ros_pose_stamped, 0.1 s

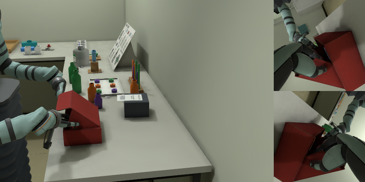R 389 -85 868, 81 42 -41, -46 89 0, 16, tips 12 23 105, 17 52 105, 4 52 105. L 379 105 869, 84 -35 -41, 38 93 0, 0, tips 12 -33 104, 18 -46 105, 4 -44 105. Base. Camera 495 -1180 1383, 11 93 -34, 99 -11 0
right_pose: {position: {x: 0.3889, y: -0.0846, z: 0.8683}, orientation: {x: -0.200, y: 0.816, z: 0.127, w: 0.527}}
right_gripper: {position: 0.0159}
right_thumb: {thumb_x: 0.0121, thumb_y: 0.0234, thumb_z: 0.1047}
right_index: {index_x: 0.0173, index_y: 0.0524, index_z: 0.1054}
right_middle: {middle_x: 0.0036, middle_y: 0.0515, middle_z: 0.1046}
left_pose: {position: {x: 0.3792, y: 0.1051, z: 0.8692}, orientation: {x: 0.162, y: 0.823, z: -0.106, w: 0.534}}
left_gripper: {position: 0.0000}
left_thumb: {thumb_x: 0.0124, thumb_y: -0.0332, thumb_z: 0.1037}
left_index: {index_x: 0.0179, index_y: -0.0456, index_z: 0.1050}
left_middle: {middle_x: 0.0035, middle_y: -0.0442, middle_z: 0.1046}
base: {forward: 0.0000, left: 0.0000, turn_left: 0.000}

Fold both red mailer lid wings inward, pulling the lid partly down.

right_pose: {position: {x: 0.3884, y: -0.0845, z: 0.8684}, orientation: {x: -0.200, y: 0.816, z: 0.128, w: 0.527}}
right_gripper: {position: 0.0154}
right_thumb: {thumb_x: 0.0141, thumb_y: 0.0244, thumb_z: 0.1047}
right_index: {index_x: 0.0173, index_y: 0.0527, index_z: 0.1054}
right_middle: {middle_x: 0.0036, middle_y: 0.0525, middle_z: 0.1056}
left_pose: {position: {x: 0.3793, y: 0.1041, z: 0.8676}, orientation: {x: 0.165, y: 0.824, z: -0.107, w: 0.532}}
left_thumb: {thumb_x: 0.0143, thumb_y: -0.0423, thumb_z: 0.1007}
left_index: {index_x: 0.0171, index_y: -0.0373, index_z: 0.1014}
left_middle: {middle_x: 0.0037, middle_y: -0.0425, middle_z: 0.1034}
base: {forward: 0.0001, left: 0.0002, turn_left: 0.000}
